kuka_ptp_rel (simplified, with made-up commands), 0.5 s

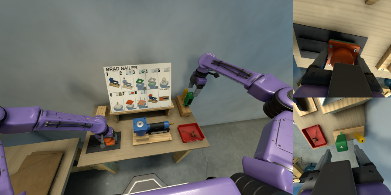R joints 117 53 59 74 -40 -103 -37, 582 -395 1018, 0 0 -100, 100 -8 0, 75. L joints 117 34 28 115 -73 -47 79, 415 207 794, -1 0 -100, 0 -100 0, 80. Torso joints 753. Base. Camera 130 -11 1470, 68 -9 -72, -14 -99 0

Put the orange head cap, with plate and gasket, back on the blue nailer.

R: PTP_REL {A1 0.07, A2 0.13, A3 -0.01, A4 0.17, A5 -0.05, A6 0.01, A7 0.04}
L: PTP_REL {A1 2.95, A2 0.65, A3 0.17, A4 1.70, A5 2.47, A6 -1.71, A7 -0.38}
L: GRIP(69.7)
